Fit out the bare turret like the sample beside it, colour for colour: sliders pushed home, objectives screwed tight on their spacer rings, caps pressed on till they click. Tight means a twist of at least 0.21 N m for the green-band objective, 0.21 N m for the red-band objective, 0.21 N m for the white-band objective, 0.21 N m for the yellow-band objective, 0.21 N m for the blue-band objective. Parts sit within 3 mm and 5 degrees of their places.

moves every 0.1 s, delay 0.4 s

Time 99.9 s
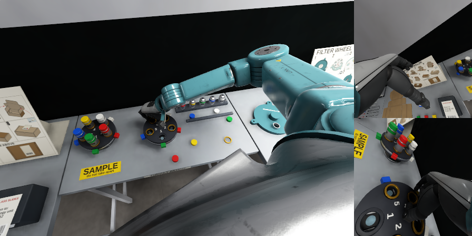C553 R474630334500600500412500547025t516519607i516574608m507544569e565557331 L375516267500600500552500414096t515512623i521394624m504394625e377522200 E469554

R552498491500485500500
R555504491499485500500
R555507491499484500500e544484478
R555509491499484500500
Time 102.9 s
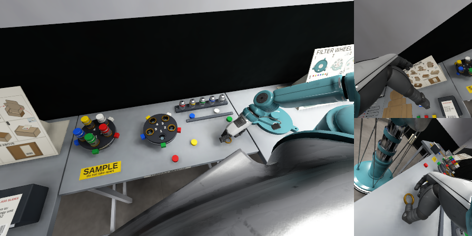C553 R563644319500600500407500462029t516516607i516578608m507544574e617543300 L375515267500600500552500414096t515512623i521394624m504394625e377522201 E469554

Ri500495500
Rt500501499i500495500
Ri500499500
Rt500504499i501497498m500500498
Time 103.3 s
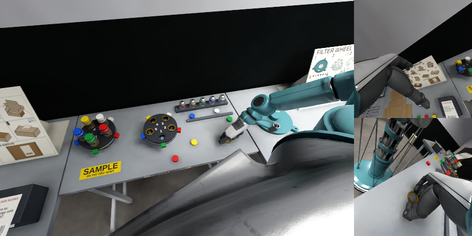C553 R563649319500600500407500462021t517522607i517572608m507544574e614544303 L375515267500600500552500414096t515512623i521394624m504394625e377522201 E469554

Rt500507498i501494497m500500497
Rt500507498i501493497m500500497
Rt500508498i501491497m500500497
Rm500500497
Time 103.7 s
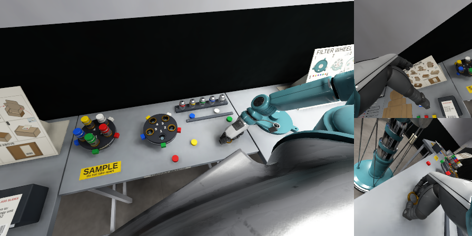C553 R563649319500600500407500462018t517522606i517568608m507544574e615544303 L375515267500600500552500414096t515512623i521394624m504394625e377522201 E469554

Rm500500497
R500500500m500500497
R500495500
R497489500500499500500m500500497
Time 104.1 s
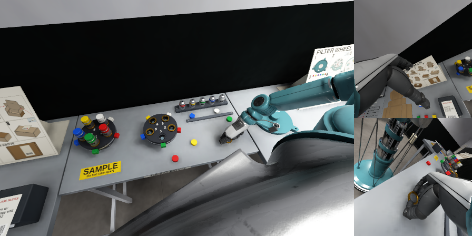C553 R563649319500600500407500462017t517524606i517569607m507544570e615544303 L375515267500600500552500415096t515512623i521394624m504394625e377522201 E469554

R484482499500492500500
R468478498500485500500m500500497
R456478497500480500500
R451480497500477500500
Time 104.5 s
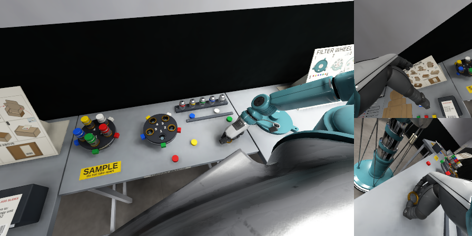C553 R563648319500600500407500462017t517524607i517568608m507544567e615543302 L375515267500600500552500415096t515512623i521394624m504394625e377522200 E469554

R449482497500476500500m500501499
R448483496499476500500
R447484496499476500500
R447485496500476500500
